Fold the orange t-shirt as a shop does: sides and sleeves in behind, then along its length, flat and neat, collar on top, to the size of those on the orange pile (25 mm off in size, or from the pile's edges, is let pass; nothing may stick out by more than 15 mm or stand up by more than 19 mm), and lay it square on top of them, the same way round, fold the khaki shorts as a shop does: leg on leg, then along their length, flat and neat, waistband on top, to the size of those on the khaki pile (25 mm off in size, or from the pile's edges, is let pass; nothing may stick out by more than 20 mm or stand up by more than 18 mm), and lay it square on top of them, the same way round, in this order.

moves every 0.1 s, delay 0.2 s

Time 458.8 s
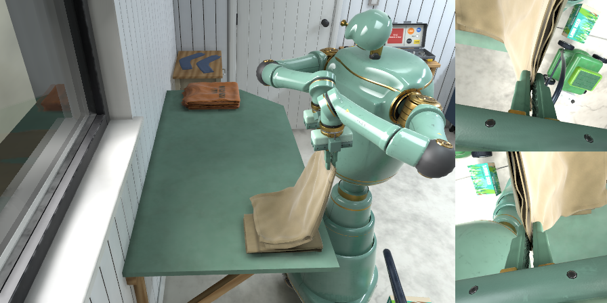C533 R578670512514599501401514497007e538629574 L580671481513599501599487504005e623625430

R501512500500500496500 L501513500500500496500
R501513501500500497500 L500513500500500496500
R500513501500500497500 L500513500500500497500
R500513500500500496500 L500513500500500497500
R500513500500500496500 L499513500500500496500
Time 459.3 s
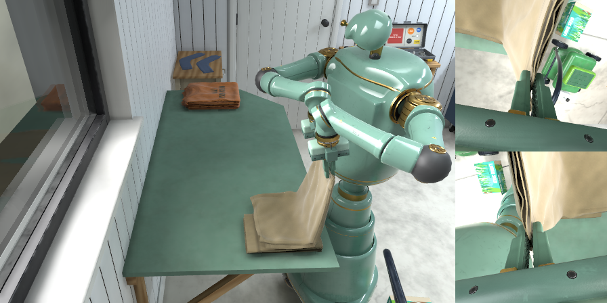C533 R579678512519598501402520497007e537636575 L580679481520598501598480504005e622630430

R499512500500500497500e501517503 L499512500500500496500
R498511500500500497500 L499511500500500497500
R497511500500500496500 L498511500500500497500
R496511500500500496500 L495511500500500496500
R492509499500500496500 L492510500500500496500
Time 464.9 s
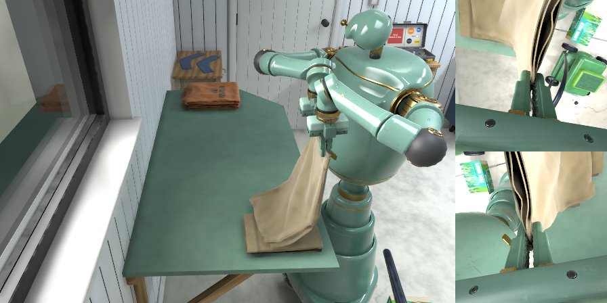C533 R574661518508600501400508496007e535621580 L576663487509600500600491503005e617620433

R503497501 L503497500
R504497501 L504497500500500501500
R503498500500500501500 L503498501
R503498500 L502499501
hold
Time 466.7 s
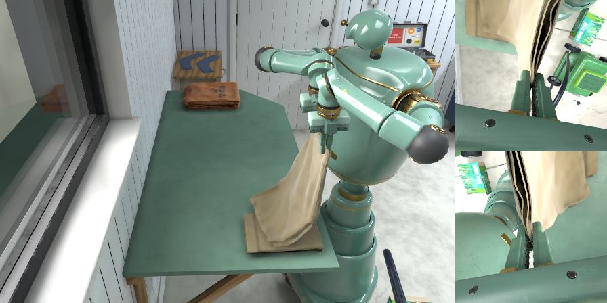C533 R572658518506600500400506496007e536618580 L574659487506600500600494503005e617617434

R477485499500501502500 L477485499500500502500
R477485500 L477485500500500503500
R477485500500500502500 L477485500
R477485500 L477485500499500502500
R477485500e501494501 L477485500499500502500
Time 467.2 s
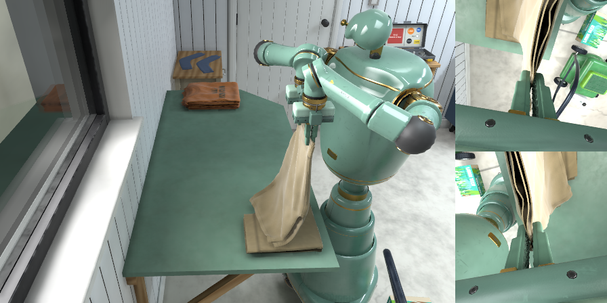C533 R559650517503600500400503497007e535613584 L561651486503600500600497503005e611613438

R477485499500500502500e501496502 L477485500500500502500
R478487499 L478487500500500502500
R479489499500500502500 L479489500500500502500
R480490500 L480490500500500502500
R481492500 L481492500e487500511
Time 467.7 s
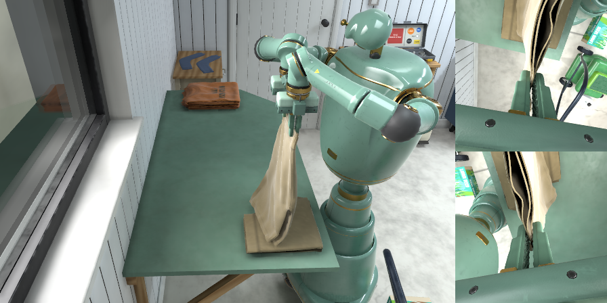C533 R546642517501600500400501496007e536610585 L548644486501600500600499503005e603609445

R482493500 L482494501e487502511
R482494500 L481495500
R482494500 L481495500
R482495500 L482494500
R484496500 L484495500
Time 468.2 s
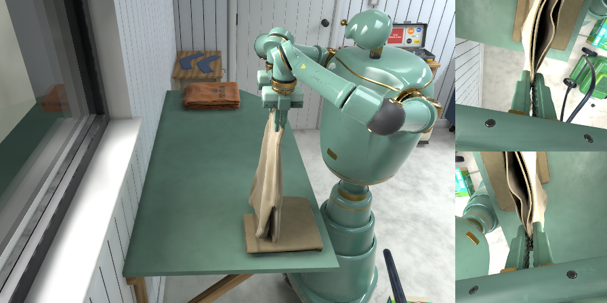C533 R535639517501600500400501496007e537608585 L537640485500600500600500503005e596608451

R486496500 L486496500
R488496500e503494499 L488497501
R491497500e502496499 L491498500
R494498500 L495498500
hold
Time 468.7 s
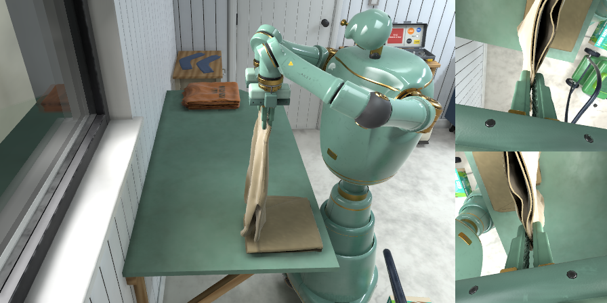C533 R526637516501600500400501496007e538607583 L528638485500600500600500504005e590607458

R500499500 L500499501
hold
hold
hold
hold
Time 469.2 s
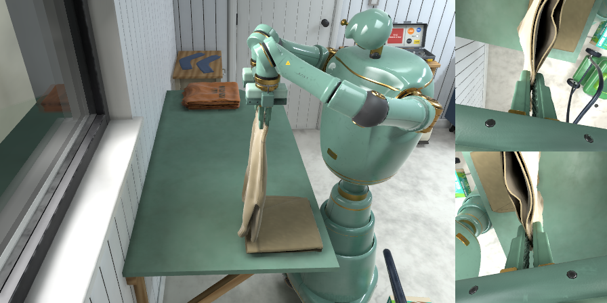C533 R525637516500600500400500496007e538607583 L526638485500600500600500504005e589608459

R501498500
L501498501
R501498500
hold
hold
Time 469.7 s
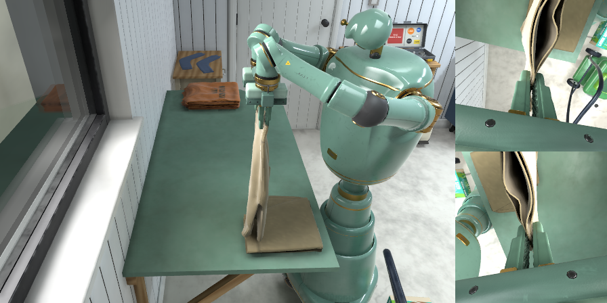C533 R525636516500600500400500496007e538607583 L526638485500600500600500504005e589607460

hold
hold
hold
hold
hold
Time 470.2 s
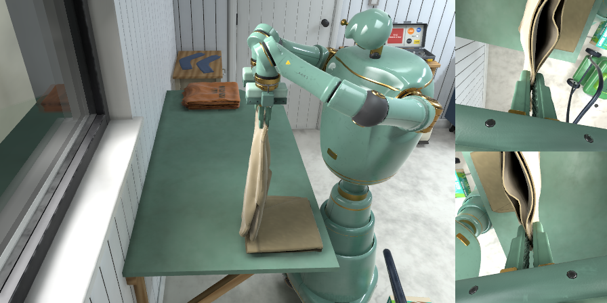C533 R525636516500600500400500496007e538607582 L526638485500600500600500504005e589607460

hold
hold
hold
hold
hold
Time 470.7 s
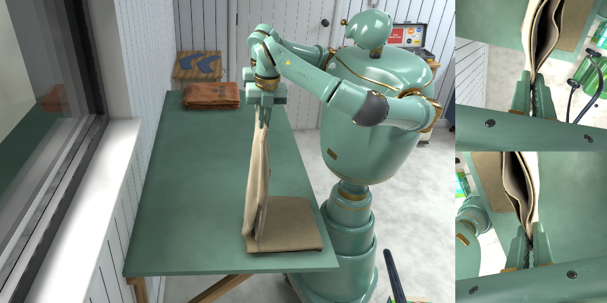C533 R525636516500600500400500496007e538607582 L526638485500600500600500504005e589607460

hold
hold
hold
hold
hold
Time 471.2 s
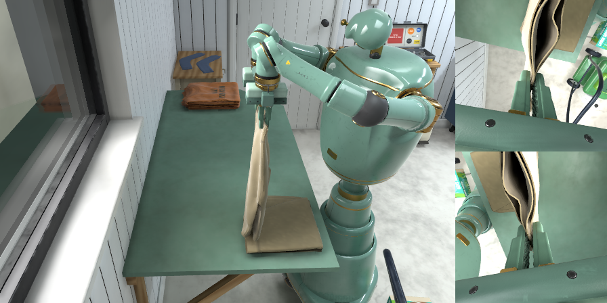C533 R525636516500600500400500496007e538607582 L526638485500600500600500504005e589607460

hold
hold
hold
hold
hold
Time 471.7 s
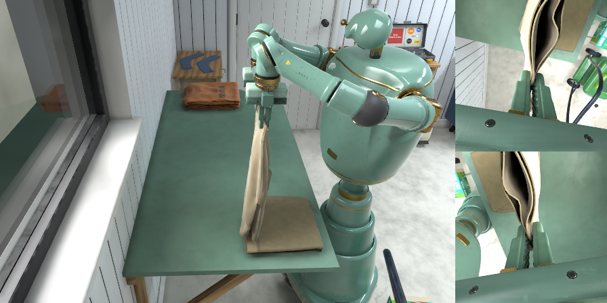C533 R525636516500600500400500496007e538607582 L526638485500600500600500504005e589607460

hold
hold
hold
hold
hold
hold
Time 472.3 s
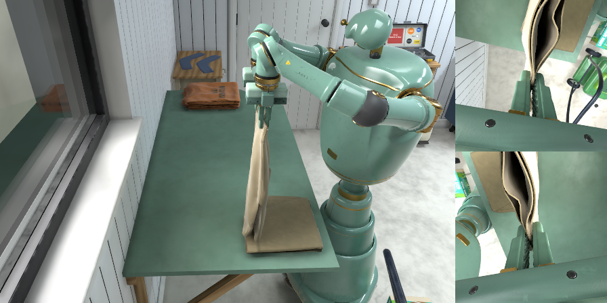C533 R525636516500600500400500496007e538607582 L526638485500600500600500504005e589607460

hold
hold
hold
hold
hold
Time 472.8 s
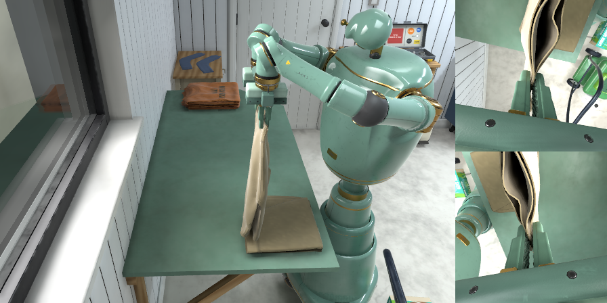C533 R525636516500600500400500496007e538607582 L526638485500600500600500504005e589607460

hold
hold
hold
hold
hold
hold
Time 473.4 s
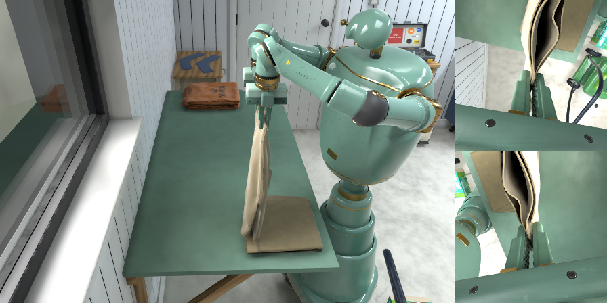C533 R525636516500600500400500496007e538607582 L526638485500600500600500504005e589607460

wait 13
R499500501500499500500 L500500500500499500500
R496501500500497501500 L500501500500497500500
R495501500500497501500 L500502500500496500500
R496502500500497500500 L500502500500496501500
R497503500500497500500 L500503500500497501500
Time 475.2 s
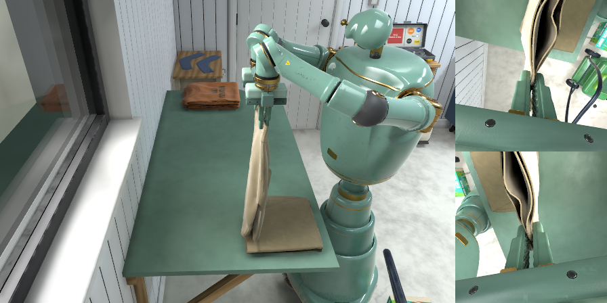C533 R524637516500600500400500494007e538608582 L526638485500600500600500506005e589607460

R497503500500496500500 L500503500500497500500
R498503500500496500500 L500503500501496500500
R499504501500497501500 L501504501501497500500
R501504501 L503504501500498500500
R504505500500499500500 L504505500
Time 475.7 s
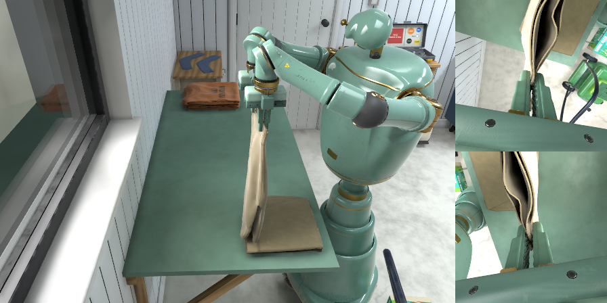C533 R522638516500600500401500489007e538610581 L526640485500600500599500511005e589608459

R507506500 L507506500
R509506501 L509506500
R511506501 L511507501
R512507501 L513507501
R513507501 L513507501
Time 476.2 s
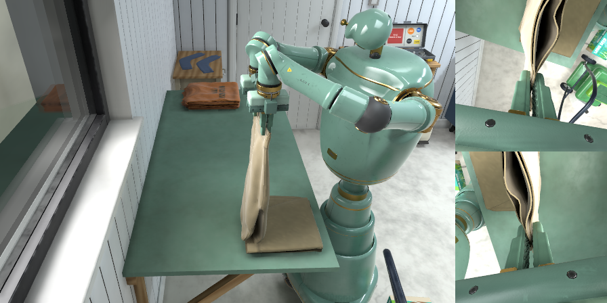C533 R524642516500600500401500486007e536612583 L528644485500600500599500514005e591610456

R514507501 L513507500
R514507501 L513507500
R514507501500501500500 L514507501500501500500
R516506501 L516507501
R517506501500501500500 L517507501
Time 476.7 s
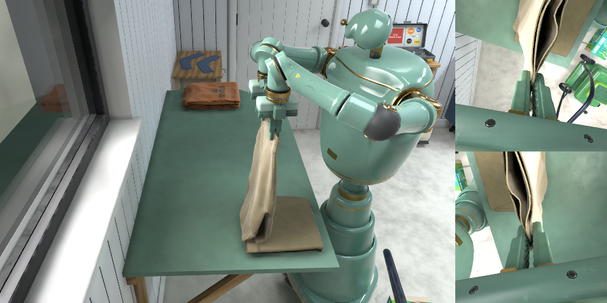C533 R531646516500600500401500486007e535614585 L535648485500600500599500514005e595613450

R519507501 L518507500500501500500
R519507501500501500500 L518507500
R519507501 L518506501
R519506501e499505499 L518506501500501499500e510505491
R519506501500501499500 L517507500e508507492
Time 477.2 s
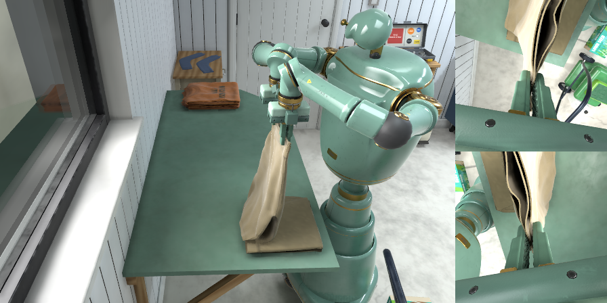C533 R540651517499600500401499488007e534615586 L544652486499600500599501512005e601615444

R518507501 L516507500500501500500
R517507501500501500500 L515506501500501500500
R517506501500501499500 L515506501500501499500
R516506501500501499500 L515507500500501499500
R515507501500502499500 L514508500500501499500
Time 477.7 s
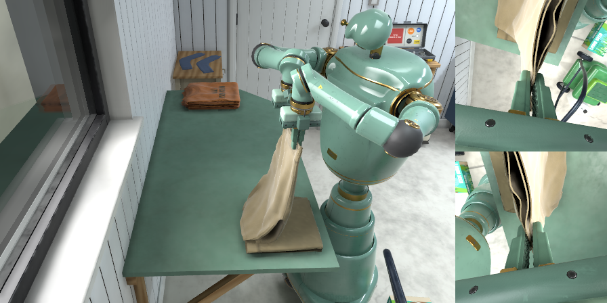C533 R550655517500600500400500490007e534617585 L553656486500600500599500510005e606618440

R515507500 L514507500500502499500
R516507501500501499500 L514507501500502499500
R515506501500501499500 L513506501500501499500
R514505501500501499500 L512505501500501499500
R513504501500502499500 L512504500500501499500
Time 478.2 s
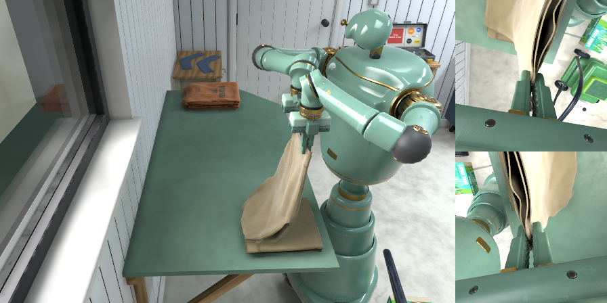C533 R558659517501600500400501493007e534618584 L561660486501600500600499507005e610620437

R514502501 L512503500500501499500
R513501501500501499500e501502497 L512501501500501499500
R512500501e501503497 L511500501500501499500
R512500501500501499500 L511500501500501499500
R512499501500501499500 L511500500500501499500
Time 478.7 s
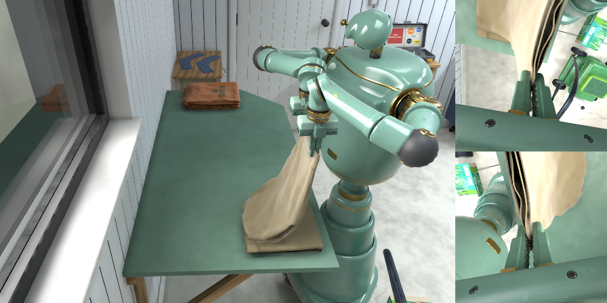C533 R564661518502600500400502495007e535618582 L566663486503600500600497506005e614621435

R512500501 L511500500500501499500
R512500500500500499500 L511500500
R511499500500501499500 L510500501500501499500
R511499501500501499500 L509500501
R509500501500501499500 L508500500500501499500
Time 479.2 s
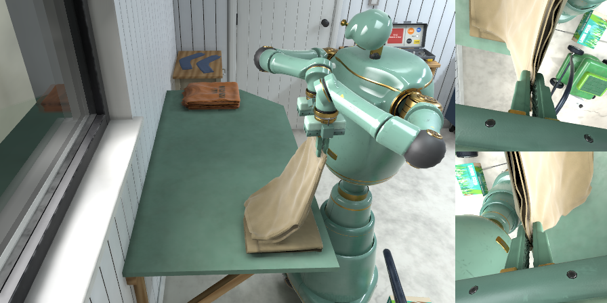C533 R571662518504600500400504496007e536618580 L573663487505600500600495504005e617621433

R508500501 L508499500
R507499501500501499500 L506499500500501499500
R505499500 L504499501
L502500501
R501499501 L501500500
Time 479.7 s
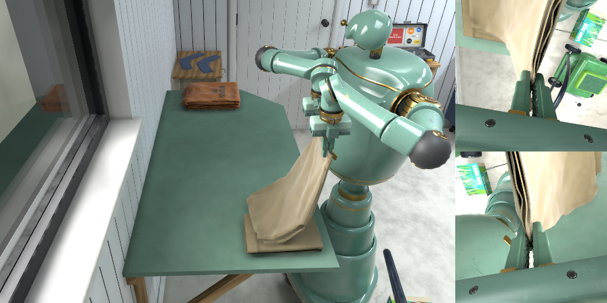C533 R576662518506600500400506498007e536617579 L577663487506600501600494502005e620620432

hold
hold
hold
hold
hold
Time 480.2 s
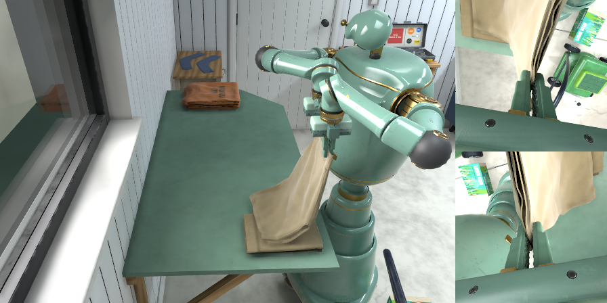C533 R577662518506600500400506498007e537617579 L577663487507600501600493502005e620620432

hold
hold
hold
hold
hold
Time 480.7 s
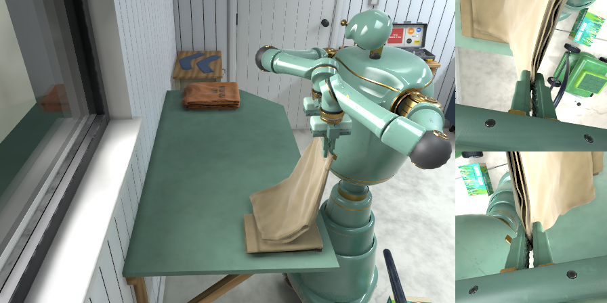C533 R577662518506600500400506498007e537617579 L577663487507600501600493502005e620620432

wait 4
R502499500 L502499500499501500500
R503499499500500499500 L504499500
R505499499 L505499499500501499500
R506499499500501499500 L505499499
R506498499 L505499499
R506498499 L506499499
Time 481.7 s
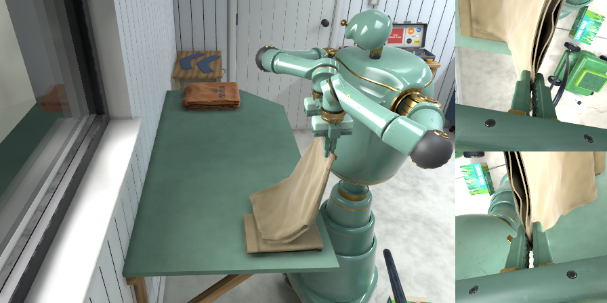C533 R578662518507600500400507498007e537617579 L578663487507600500600493501005e620620432

R506499499 L506499499500501499500
R506499499500501499500 L505499499
R504499500 L504499499
R503499500 L503499499
L502499500
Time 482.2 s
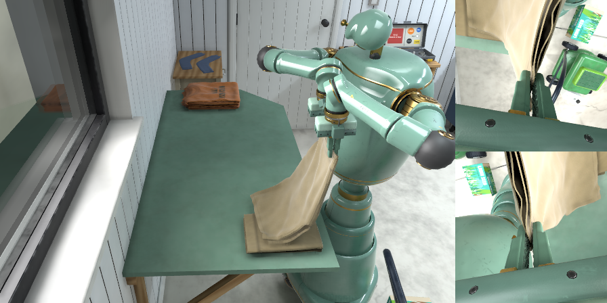C533 R581661517508600500400508500007e538617577 L581663486508600500600492500005e622620431

L501499500499501500500
hold
L500500501500500500500
hold
L501499500
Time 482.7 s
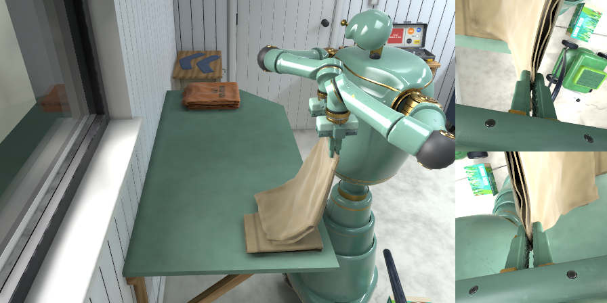C533 R581661517508600500400508500007e538616577 L582663485509600499600491499005e623620431

hold
hold
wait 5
R502503501500500499500 L501503500500500499500
R503506501500500497500 L502507500500500498500
R502509500500499497500e497515500 L503510501500499498500
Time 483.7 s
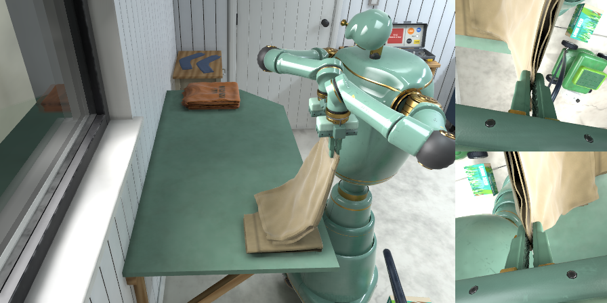C533 R581661517509600500400509500007e538616577 L582663485509600500600491500005e623620431

R502511500500499498500 L503511501500499498500
R503512501500500498500 L503512500500499498500
R503512501500500498500 L503513500500500497500
R502512501500499497500 L502512500500500498500
R501512500499499497500 L501512500500499498500
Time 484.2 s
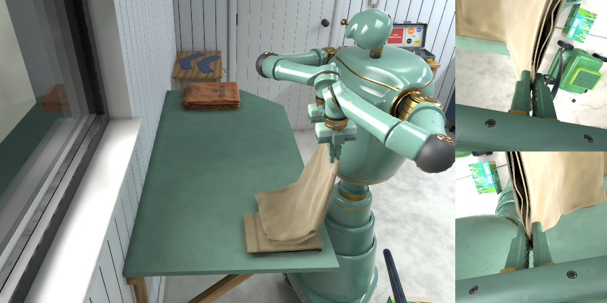C533 R582666517513599500401513499007e537623576 L583668486512599500599488501005e623623431

R501512500499500497500 L500512500500499497500
R500511501500500497500 L500512500500499497500e494511502
R498511501500499497500 L499512500500500497500
R497512500500499496500 L498512500500500497500
R496512500500500496500 L497511500500499496500
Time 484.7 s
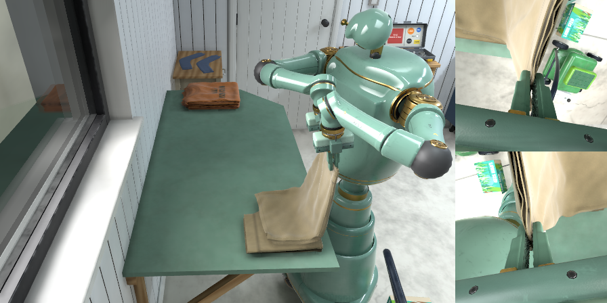C533 R583673517518598500402518498007e535630577 L583675485517599501598483502005e621627431

R496511500500500497500 L496511500500499496500
R495510500500499497500 L496511500500500497500
R494510500500499497500e499516504 L495510500500500497500
R493509499500500496500 L494509499500500497500
R492508499500500496500 L492508499500500497500
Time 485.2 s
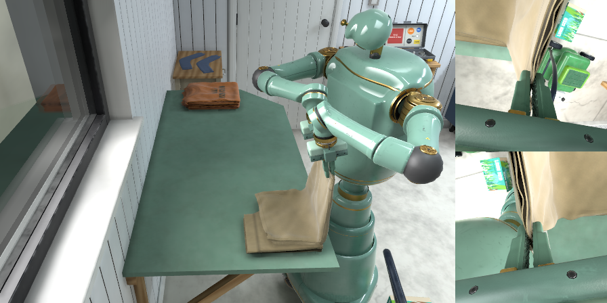C533 R580680517525597501403525497007e534638579 L582682485524597501597476503005e618632432

R490507499500500497500 L490507499500500496500
R488507499500500497500 L488507500500500496500
R486506499500500496500 L486506499500500497500
R485506499500500496500 L485506499500500497500
R485506499500500497500 L485506499500500497500
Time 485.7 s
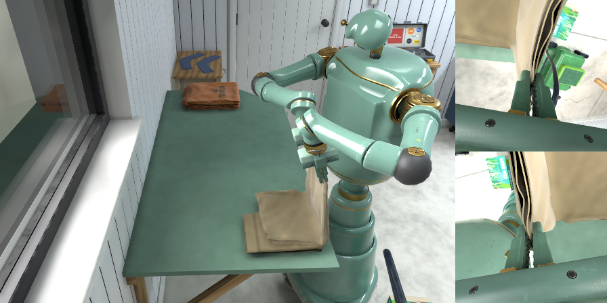C533 R576685516530595501405530496007e534645582 L577686485530595501595470503005e612634434

R485506499500500497500 L485506499500500496500
R485507499500500496500 L485506499500500496500
R485508499500501496500 L485507499499500497500
R485508499500501497500 L485507499499500498500
R486508499500500498500 L485508500500500498500
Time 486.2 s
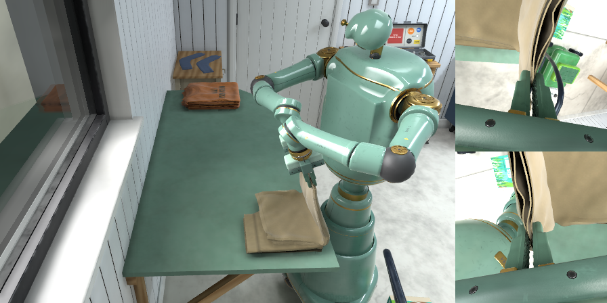C533 R567689515538592501408538496007e533649585 L568691484538593502592462503005e605636439

R485508499500500498500 L485509500500500498500
R484509499500500498500 L484509499500500498500
R484510499500500498500 L483509499500500498500
R485509499500500498500 L484509499500500498500
R486508499500500498500e503508498 L486509499500500498500
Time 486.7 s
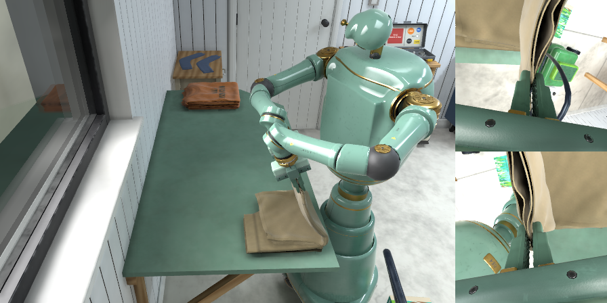C533 R558694514543590502410543497007e534652585 L560696483542591501591458503005e598638444

R488507499500500498500 L488507500500500498500
R491506499500500498500 L490506500
R493504500500500498500 L493504500500500499500
R496502500 L497502500500500499500
hold
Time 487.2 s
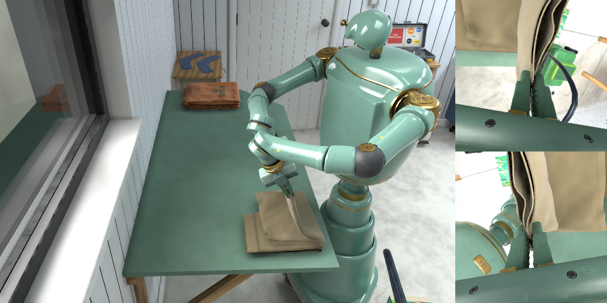C533 R551699514547588502412547497007e535655584 L552700483546589502589454503005e591641450

hold
hold
hold
L500499500500500499500
hold
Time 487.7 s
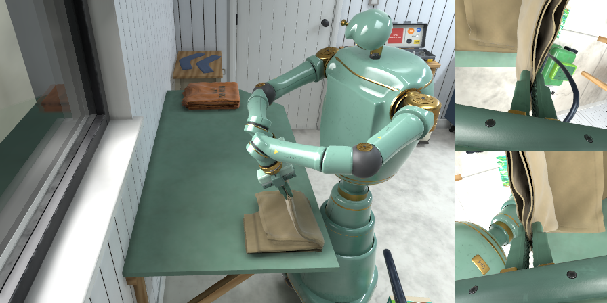C533 R550699514547588502412547497007e535655584 L551701482546589502589454503005e591642451

R501500500
hold
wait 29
R500498500
hold
Re497504501 L501498501e500504498
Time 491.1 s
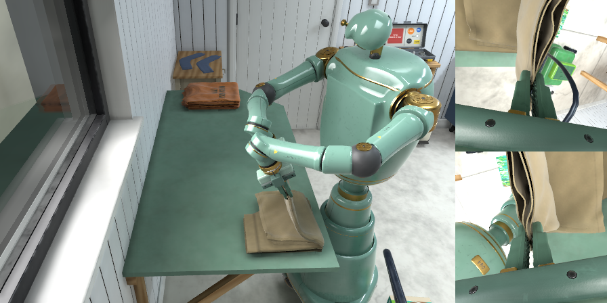C533 R550700514547588502412547497007e535655584 L551701482547588502588453503005e590642452

R501499501e494507502 Le499505496
Re493507502 Le499504495
Re493506501 Le498503496
Re493507500 Le498504496
Re493507500 Le498504496
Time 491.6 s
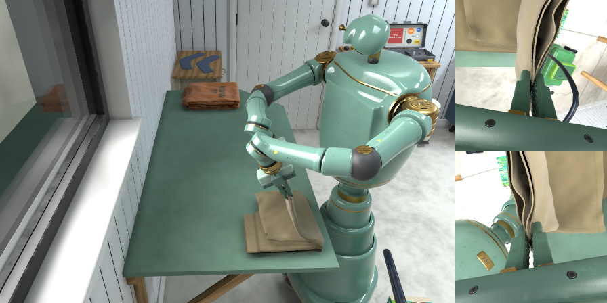C533 R550699514547588502412547497007e533658584 L551701483547588502588453503005e590643450

R500500500e493507500 L501499500e498504496
Re494506500 L501500500e498504497
R501500501e496505500 Le499503498
Re498503500
hold
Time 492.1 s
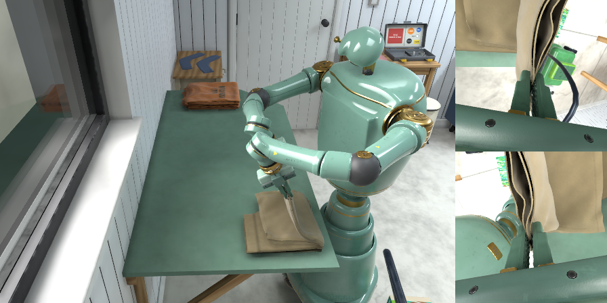C533 R549699514547588502412547497007e530661584 L551701482547588502588453503005e589646448

hold
hold
hold
hold
hold
hold
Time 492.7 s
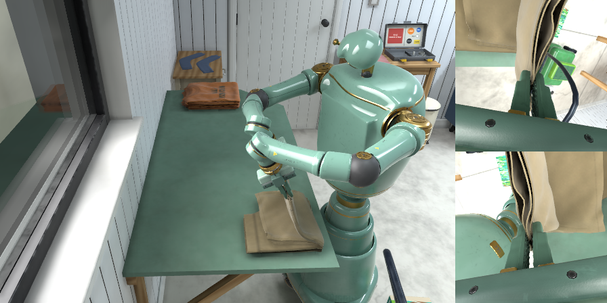C533 R550699514547588502412547497007e529662584 L551701482547588502588453503005e589646448

hold
R496504499 L496504500
R491508499500500501500 L491508499500500501500
R488511499 L488511499
R487512498499500501500 L486512499500500501500
R486514498499500502500 L486513499500500502500
R486514498 L486514499
